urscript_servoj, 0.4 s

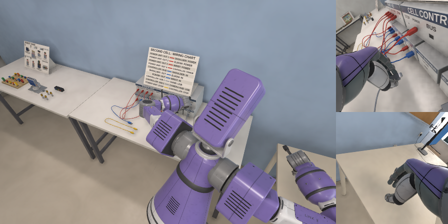R joints 82 71 -68 127 41 -88 94, 467 -307 192, 7 6 -100, 78 -62 2, 25, tips 15 27 124, 24 67 125, 7 66 125, -10 41 66. L joints 57 72 -54 93 41 -95 133, 403 537 73, 9 5 -99, 34 -94 -2, 12, tips 15 -33 124, 23 -59 126, 6 -60 125, -10 -43 56. Torso joints 468. Base. Camera -331 -218 1113, 48 54 -69, 72 -69 -3
servoj([1.4344, 1.2447, -1.1833, 2.2108, 0.7156, -1.5295, 1.6440]) # right
rq_move(188) # right
set_thumb([0.015, 0.027, 0.124]) # right
set_index([0.024, 0.067, 0.125]) # right
set_middle([0.007, 0.066, 0.125]) # right
set_ring([-0.010, 0.041, 0.066]) # right
servoj([0.9923, 1.2526, -0.9341, 1.6190, 0.7187, -1.6621, 2.3188]) # left
rq_move(224) # left
set_thumb([0.015, -0.033, 0.124]) # left
set_index([0.023, -0.059, 0.126]) # left
set_middle([0.006, -0.060, 0.125]) # left
set_ring([-0.010, -0.043, 0.056]) # left
set_torso([0.468])
set_base([0.000, 0.000, 0.0000])

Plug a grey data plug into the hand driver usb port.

servoj([1.4345, 1.2429, -1.1837, 2.2085, 0.7155, -1.5294, 1.6431]) # right
rq_move(187) # right
set_thumb([0.015, 0.026, 0.124]) # right
set_index([0.024, 0.066, 0.125]) # right
servoj([1.0194, 1.2156, -0.9298, 1.5539, 0.6985, -1.6520, 2.2813]) # left
rq_move(255) # left
set_thumb([0.017, -0.052, 0.117]) # left
set_index([0.022, -0.048, 0.121]) # left
set_middle([0.005, -0.050, 0.121]) # left
set_base([0.000, 0.000, -0.0003])
